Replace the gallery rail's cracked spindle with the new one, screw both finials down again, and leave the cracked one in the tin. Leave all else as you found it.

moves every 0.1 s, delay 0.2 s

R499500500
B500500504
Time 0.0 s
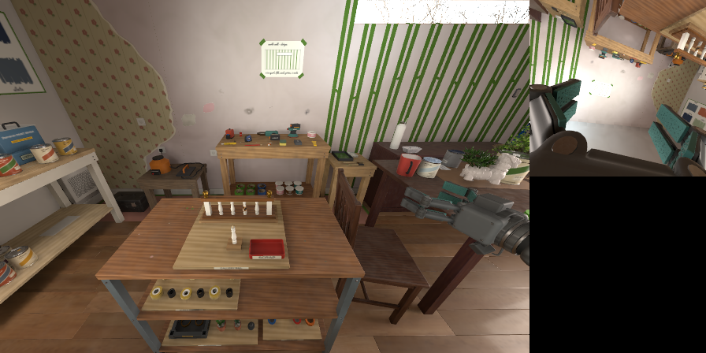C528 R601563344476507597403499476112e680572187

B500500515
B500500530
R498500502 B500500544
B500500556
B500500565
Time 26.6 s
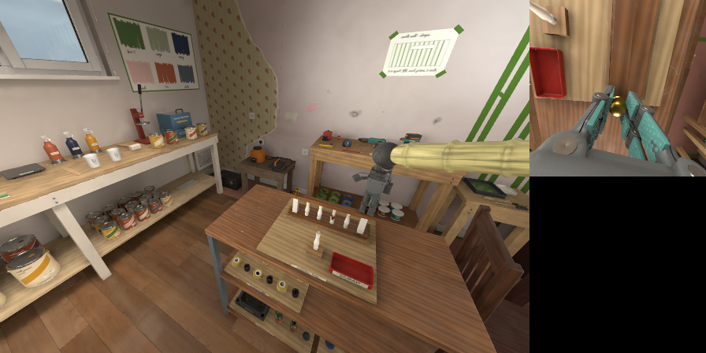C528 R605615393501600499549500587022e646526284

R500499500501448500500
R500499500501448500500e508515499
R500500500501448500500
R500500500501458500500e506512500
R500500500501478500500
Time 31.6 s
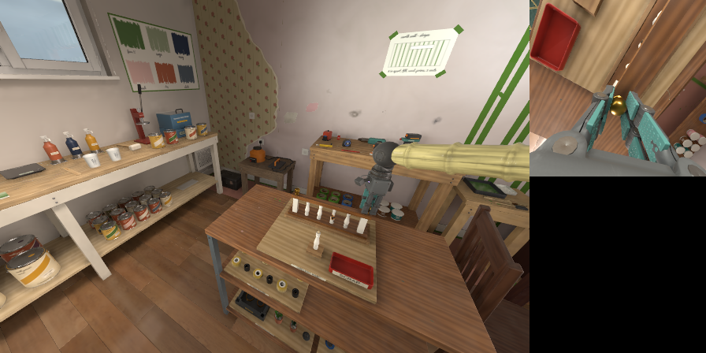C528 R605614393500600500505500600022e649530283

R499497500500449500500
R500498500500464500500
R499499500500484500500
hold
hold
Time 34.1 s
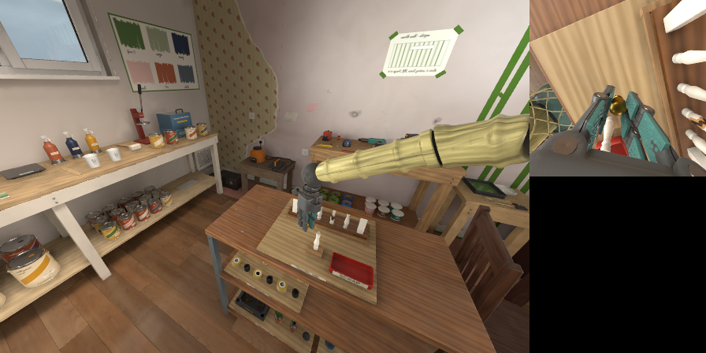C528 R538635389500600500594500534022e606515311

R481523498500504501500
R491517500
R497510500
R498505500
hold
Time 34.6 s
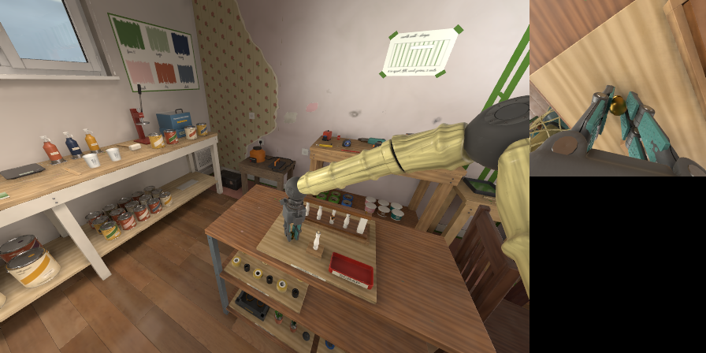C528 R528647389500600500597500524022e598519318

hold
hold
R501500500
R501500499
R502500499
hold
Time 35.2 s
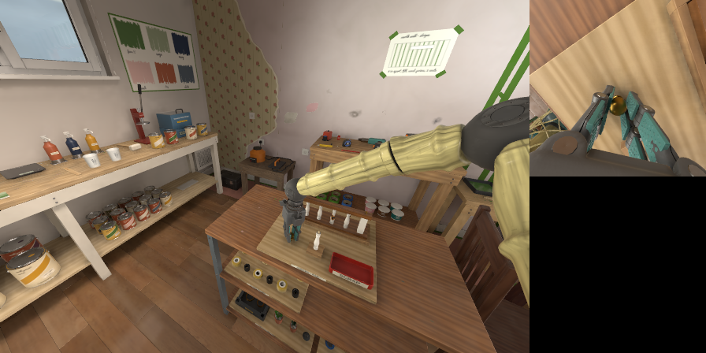C528 R528647389500600500597500525022e598520318

hold
hold
R500500500500500500523
hold
hold
hold
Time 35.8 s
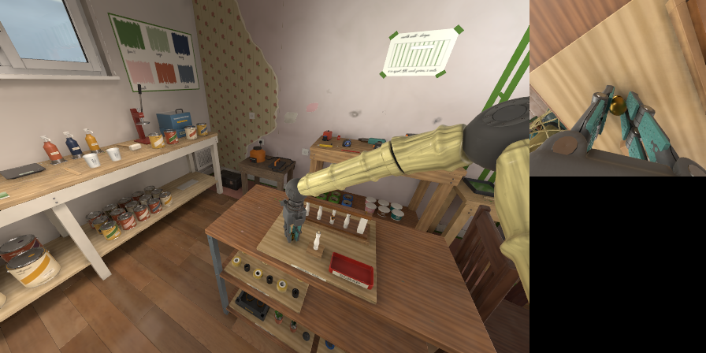C528 R529647388500600500597500525039e598519318

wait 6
R498499500
hold
hold
hold
R500496499
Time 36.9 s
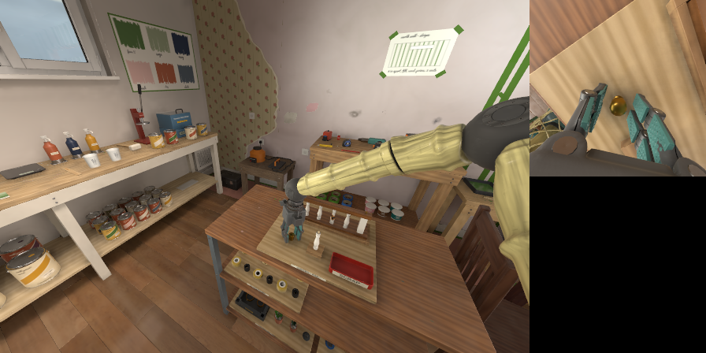C528 R528647389500600500597500525046e598519318

R500490500501501500500
R501480503503503500500
R502471507507506501500e502480486
R504463515513513503500e501469478
R506459523519518505500e493460473
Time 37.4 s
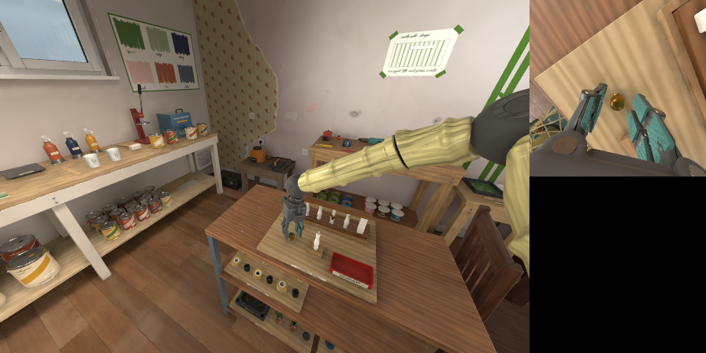C528 R529639390499600505598500520046e598513314

R509456531522523507500e484456471
R510455536522526509500e475458472
R511456539517526510500e477469479
R512457540512524510500e485481488
R512461538506520509500e497494496
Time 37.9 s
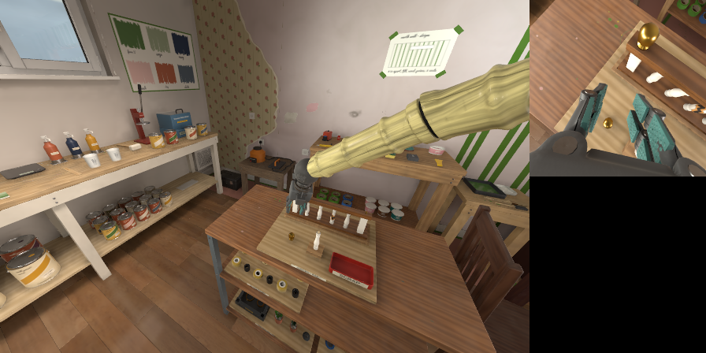C528 R534616407497591541597513479046e590493301

R511468534502515507500e504503502
R508479525501508504500e505506504
R505487516500503502500e503505503
R502494508e501503502
hold
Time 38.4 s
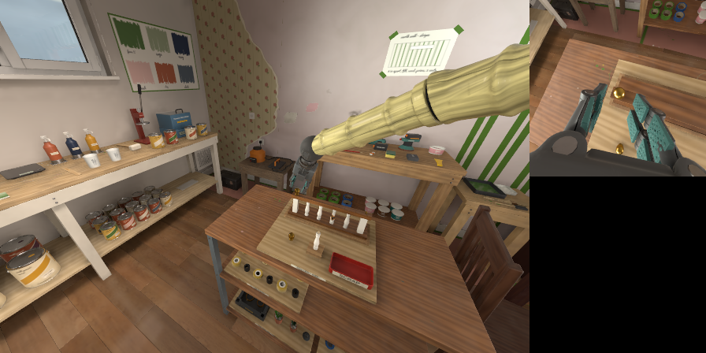C528 R539601422497588547588525459046e591494301

R500500500501500500500
hold
hold
hold
hold
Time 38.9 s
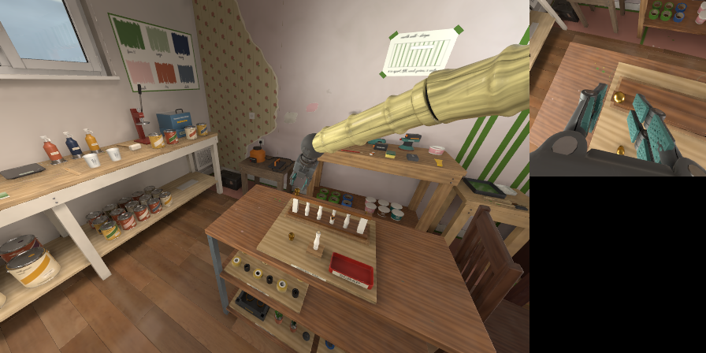C528 R539600423497588547587525459046e591494301

R500501502495500499500
R500504504489500499500
R501509509481500499500
R501513511475500498500e497543538
R499517511475500498500e488546540
R498521509478500499500
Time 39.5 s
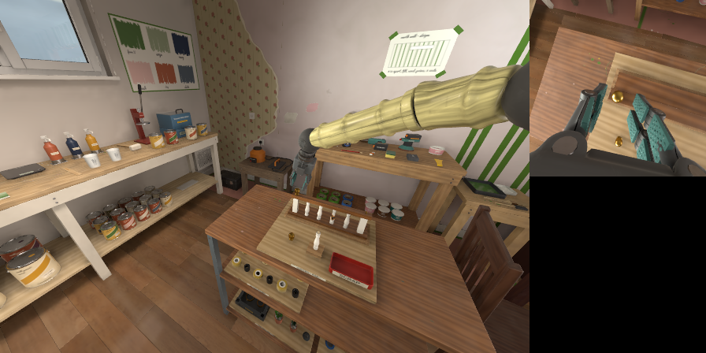C528 R539604426499597523588512454046e592506312

R499521505486500499500
R500520502493500499500
R500514500
R498509500
hold
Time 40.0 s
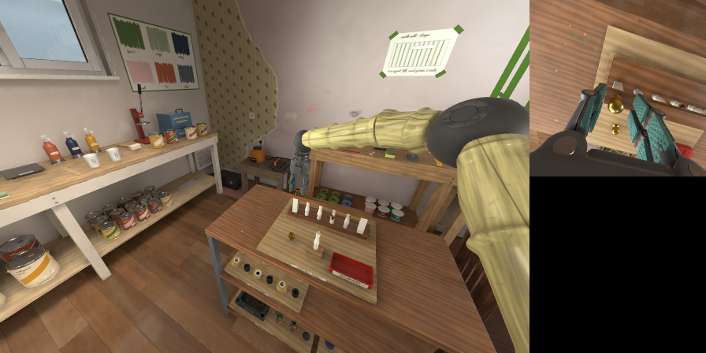C528 R539614429500600499588500452046e586521323

hold
hold
hold
R501501499
hold
hold
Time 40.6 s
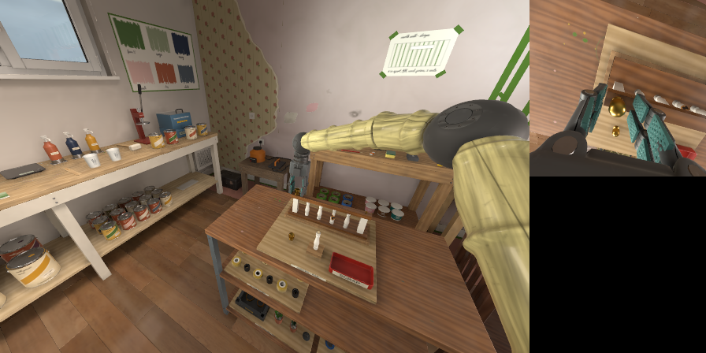C528 R539615429500600500588500452046e586521323

R500499500
hold
hold
R500500500500500500471
hold
hold
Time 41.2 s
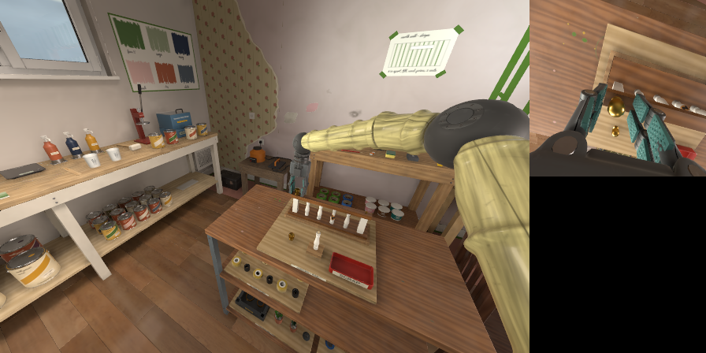C528 R539615429500600500588500452046e586521323

hold
R501500500500496500500
R501500500500478500500
R501499500500458500500e515513502
R501499500501449500504
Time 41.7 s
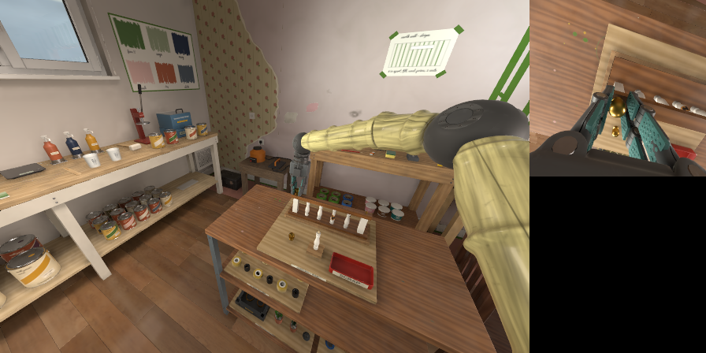C528 R539615429500600500591500458023e587522324

R501499499501447500500e517515502
R501499499500446500500
R502499499500446500500
R502499499500447500500e514515502
R502499499500447500500
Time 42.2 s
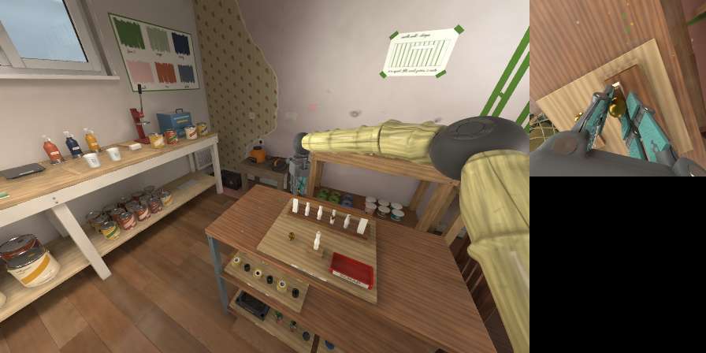C528 R538615429500600500587500549023e594529325

R502499499500447500500e512515502
R502499499500446500500
R503499500500447500500e509514502
R503499500501447500500
R503499500501447500500e509513501
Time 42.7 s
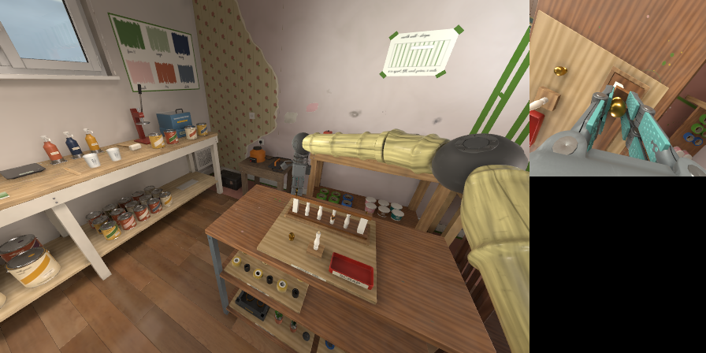C528 R538615428500600500507500600023e600537326

R503499500501446500500
R503499501501446500500e507512502
R503499501501450500500
R502499501501469500500
hold
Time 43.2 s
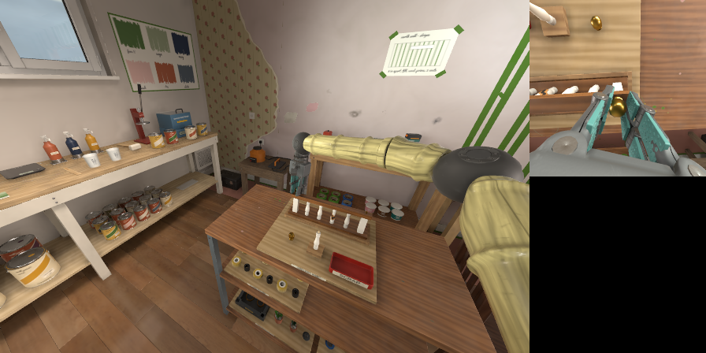C528 R538615428500600499421500561023e603544327

hold
hold
R500500500500500500500
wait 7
R500500500500500500512
R500499501500504500500
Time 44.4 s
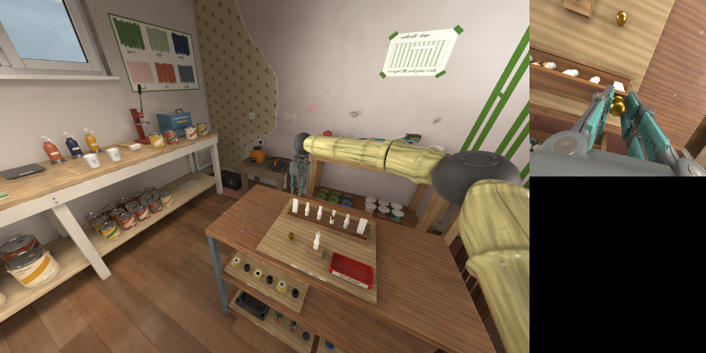C528 R538615428500600500411500546023e603544327

R500499501500522500500
R500499500500541499500e495490499
R499499499500551500500
R500500500500552500500e494489498
R500500500499552500500
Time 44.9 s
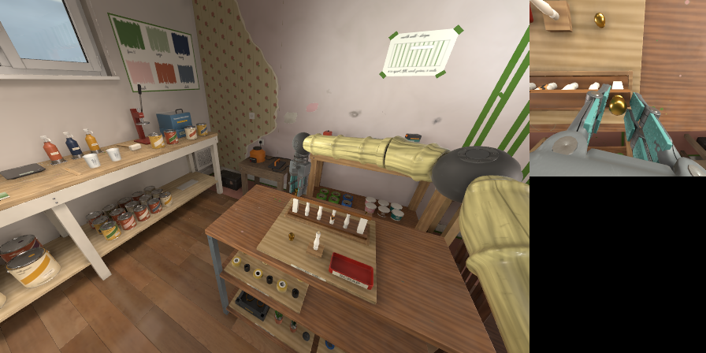C528 R538615429500600500445500584035e602540327

R500500500499552500500e493488498
R499499499500552500500
R499499500500552500500e492487498
R500499500500553500500
R500500500499552500500e490488498
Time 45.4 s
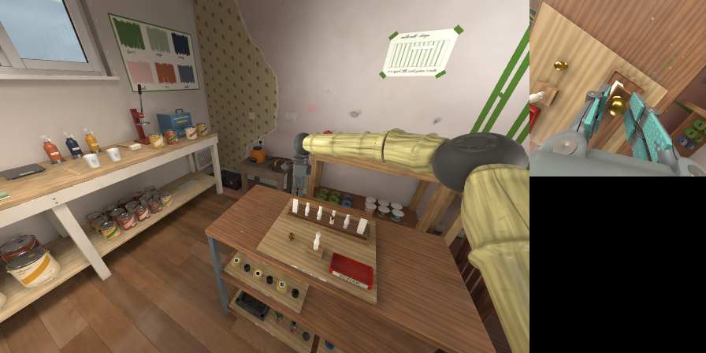C528 R538615429500600500539500592035e597533326

R500499499499552500500
R500500500500552500500e488487498
R500499500500552500500
R499500499499552500500e487487498
R499500500499553500500
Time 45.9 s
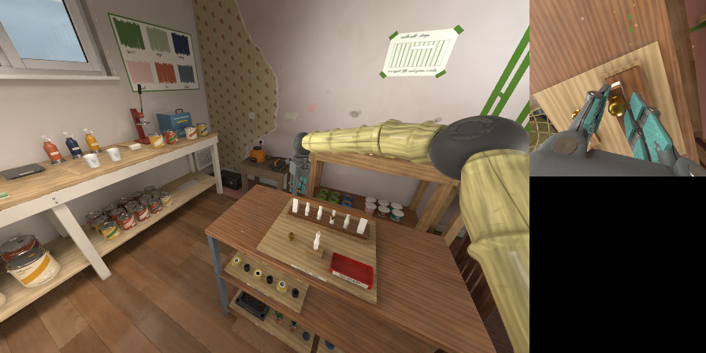C528 R539615429500600500598500520035e591526324

R500500500500552500500
R500499500500552500500e484486497
R500499499500552500500
R500500500499552500500e482488497
R499500500499552500500
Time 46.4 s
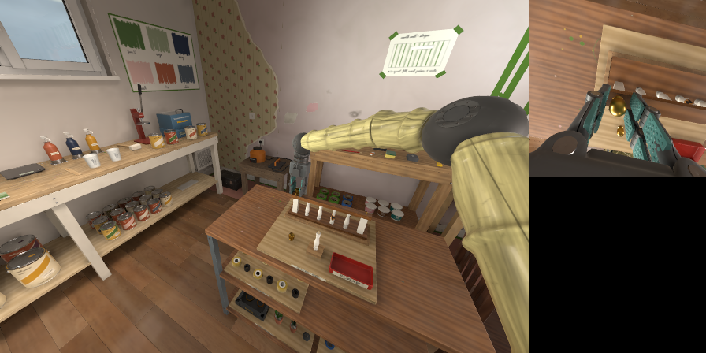C528 R539615429500600500571500429035e582518323

R500500500500552500500e479488497
R500499500500549499482
R500499500500532500500
R499500500500509500500
R500501500500481500500e512506502
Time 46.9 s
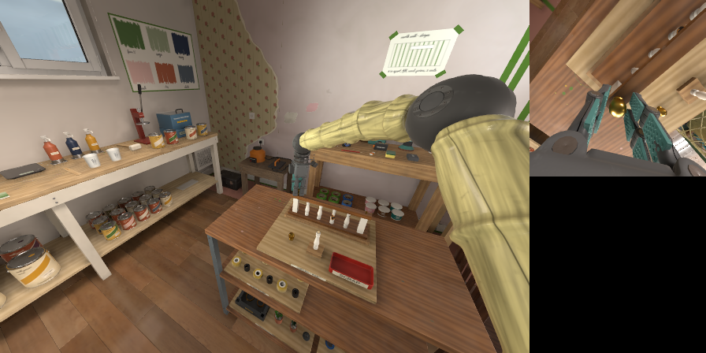C528 R539614429500600500493500400023e572512321

R500500500500458500500
R500500500500448500500
R500500500501447500500e523514504
R500500500501447500500
R500500500500447501500
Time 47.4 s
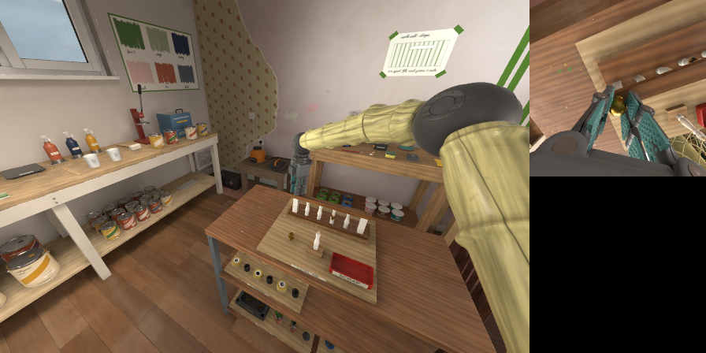C528 R539615428501600500557500418022e580517322

R500500500500447501500e521516503
R500500500500447501500
R500500500501447501500e518516503
R500500500501447501500
R500500500500448501500e516517503
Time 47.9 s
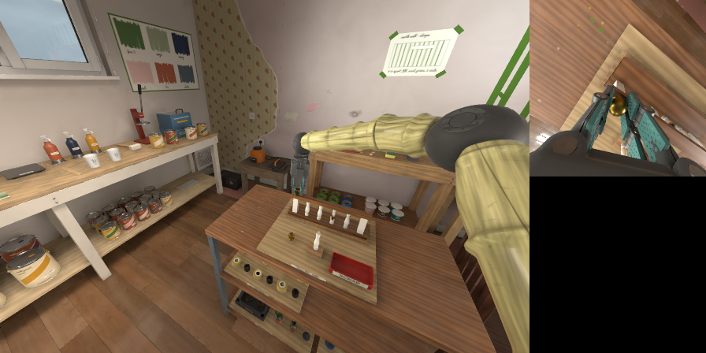C528 R539615428501600500600499503022e589524324

R500500500500448500500
R500500500500447501500e514516503
R500500500501447501500
R500500500501447501500e512515502
R500500500500448500500
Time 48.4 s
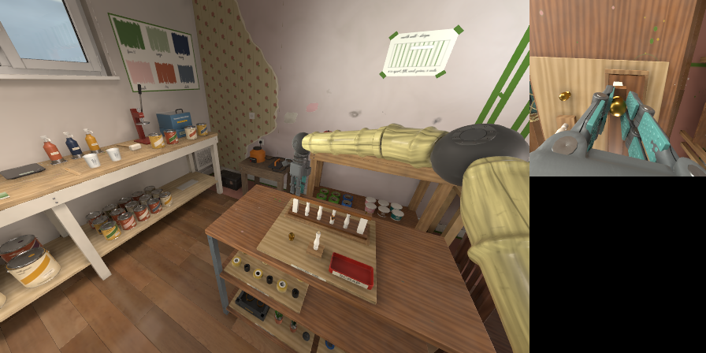C528 R539615428500600500552500585022e597532325

R500500501500447500500e508515503
R500500501501447500500
R500500500501448500500e509514502
R500500500501448500500
R500499501501447500500e507513502
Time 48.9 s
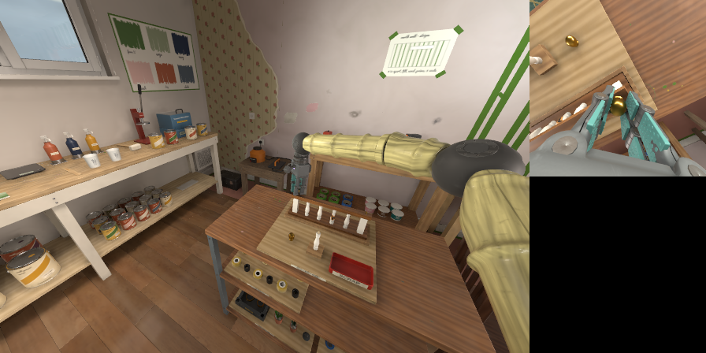C528 R539615428500600500458500591022e601540327

R500499501500450501500
R500500500500469501500
R500500500
hold
hold
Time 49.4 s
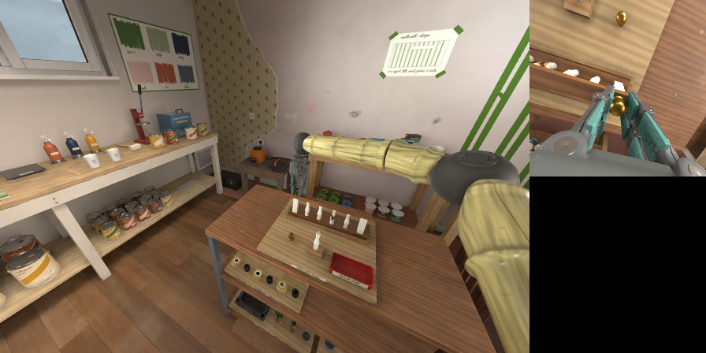C528 R538615428500600500411500545022e603544327

R500500500501501500513
R500500500501505500500
R500499500500522500500e499497499
R499499500499541501500
R499500500500551501500e495489498
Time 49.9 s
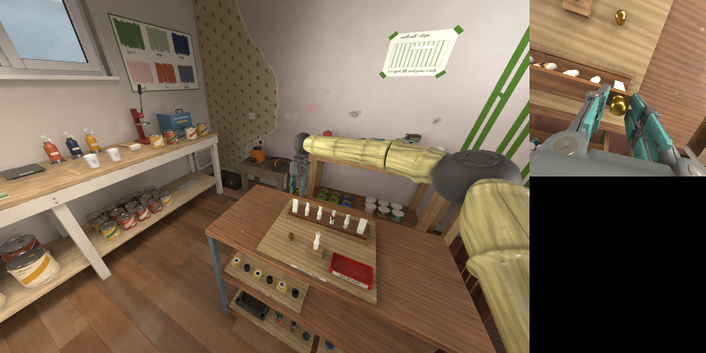C528 R539615428500600500418500557035e603543327

R499500500500552500500
R500500499499552500500e493488498
R500499500499552500500
R500500500500552500500e493488498
R499499500500552500500
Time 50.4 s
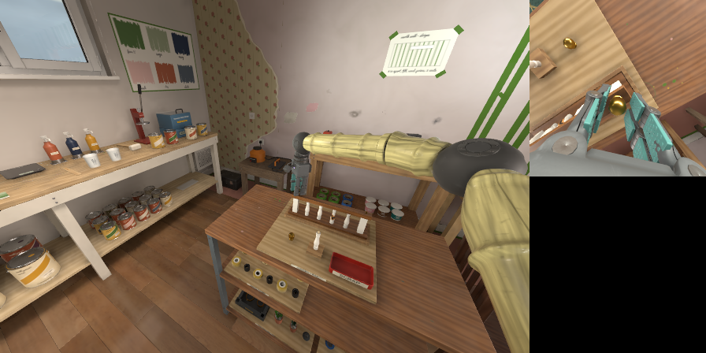C528 R539615428500600500500500600035e599536326

R500500499499552500500e492488498
R500500500499553500500
R500499500500553500500e490487498
R499499500500552500500
R499499500500552500500
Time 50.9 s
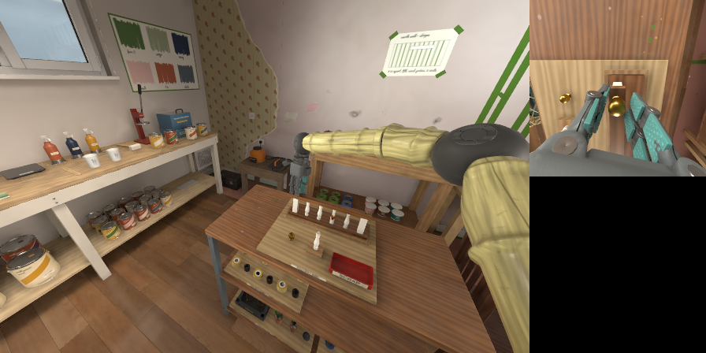C528 R539615429500600500583500555035e594529325

R500500500499552500500e487486498
R500500499499552500500
R501500500499552500500e486488498
R500499500500552500500
R499500499500552500500
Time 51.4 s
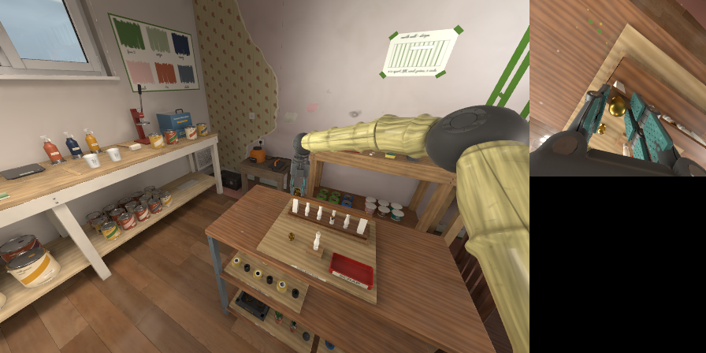C528 R539615429500600500592500461035e587522323

R500500500499552500500e481487497
R500499500499552500500
R500500500500552500500e480488497
R499499500500549499482
R500499500500532500500
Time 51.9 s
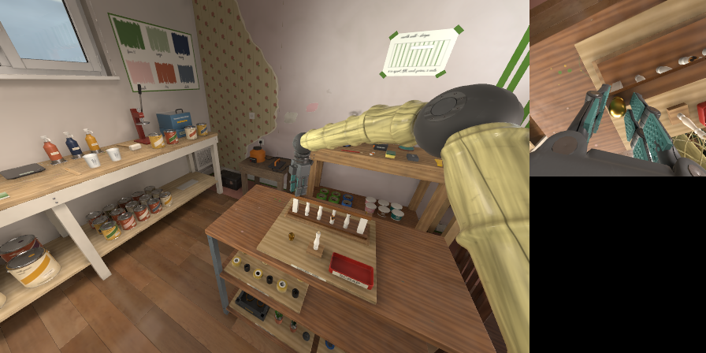C528 R539615429500600500520500402035e576514322

R500499500500509500500
R500500500500481500500e512506502
R500500500500458500500
R501500500500448500500
R500500500501446500500e523514503
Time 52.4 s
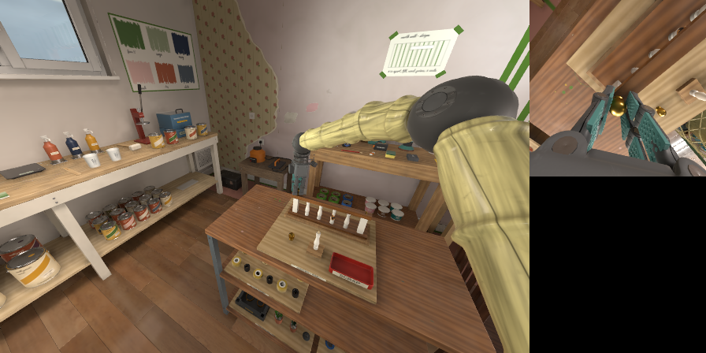C528 R538615428500600500521500402022e576514322

R500500500501447500500
R500500500500447501500
R500500500500447501500e521516503
R500499500501447501500
R500499500501447501500e519516503
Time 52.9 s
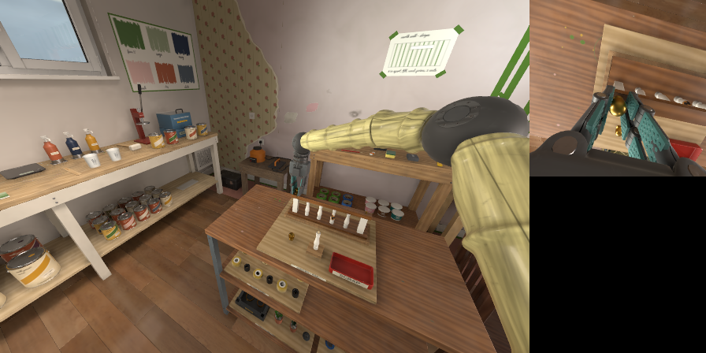C528 R539615428501600500593499465022e587522323

R500499500501448500500
R500499500500448500500e515516503
R500499500500447500500
R500499500500447501500
R500499500500448501500e512515502
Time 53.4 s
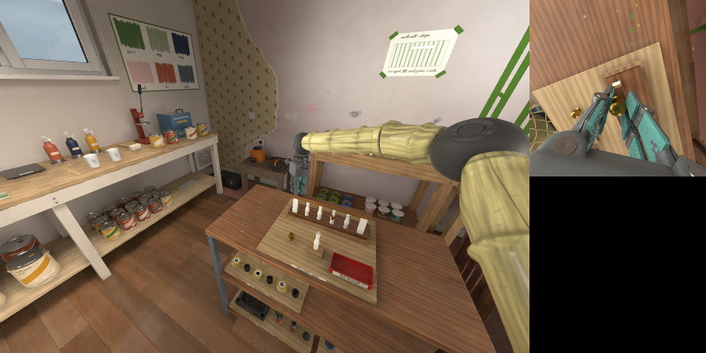C528 R538615428501600500581500559022e594530325

R500499500501447501500
R500499500501447501500e511515502
R500499500500448500500
R500499500500448500500e508514502
R500499500501447500500
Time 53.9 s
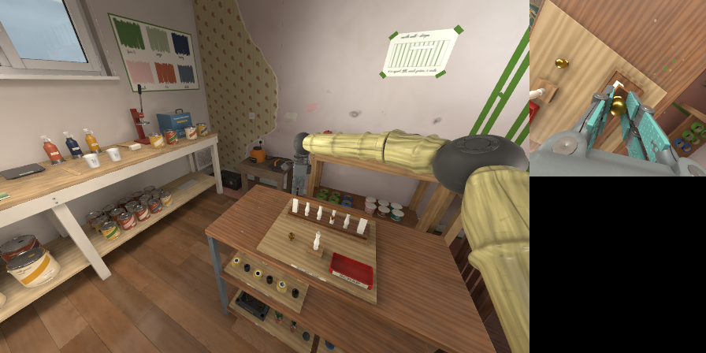C528 R538615428500600500497500600022e600537326

R500499500501447500500e507513502
R500499500501447500500
R500499500501451500500e506510501
R500499500500470500500
R500499500500489501500
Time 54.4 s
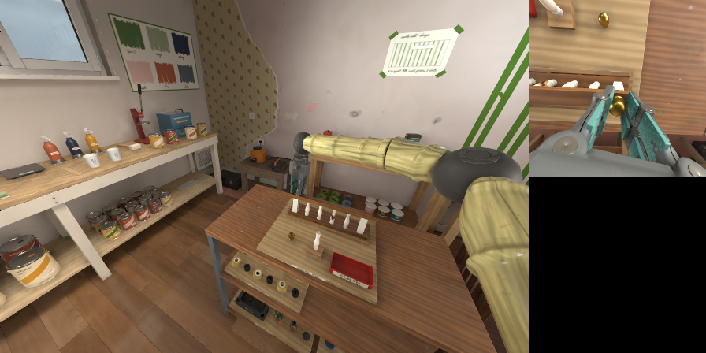C528 R538615428501600500416501554022e603543327

hold
hold
R500499500500501500512
R500499500500505500500
R500499500500523500500
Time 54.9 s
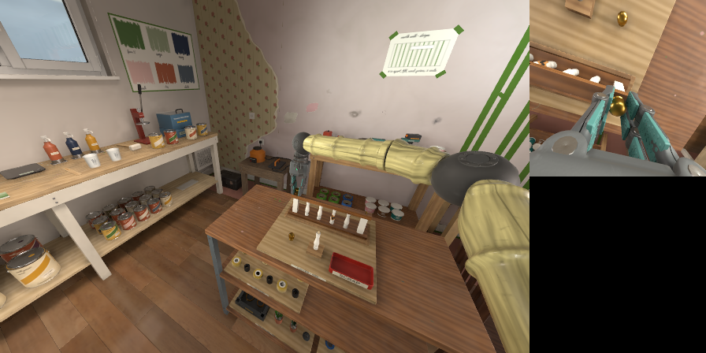C528 R538615428500600499411500545023e603544327

R499500499500542500500e497492498
R499500499500551500500
R499500500500552500500e495489498
R500500500500552500500
R500500500500552500500e494488498
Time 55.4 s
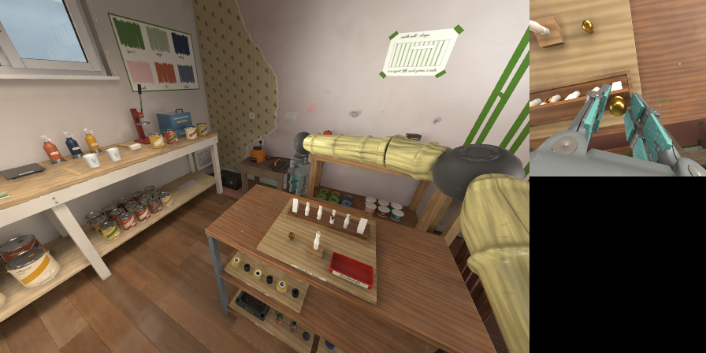C528 R538615428500600500463500593035e601539326

R500499500499552500500
R500500500499552500500e491488498
R499499500500552500500
R500500499500553500500e491487498
R500499500500552500500
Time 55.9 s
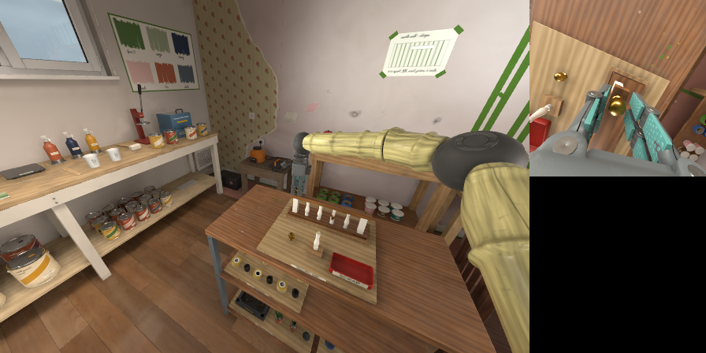C528 R539615428500600500556500583035e597532325

R500500500499552500500e489487498
R499499500500552500500
R500500500500552500500e488486497
R500500500500552500500
R500500500499552500500e485487497
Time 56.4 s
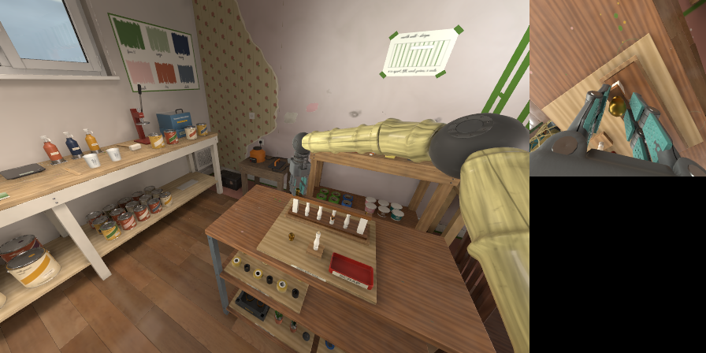C528 R539615429500600500600500500035e590525324

R500499500499552500500
R500499500499552500500e483487497
R500499500500552500500
R500500500500552500500e482487497
R500500499499552500500
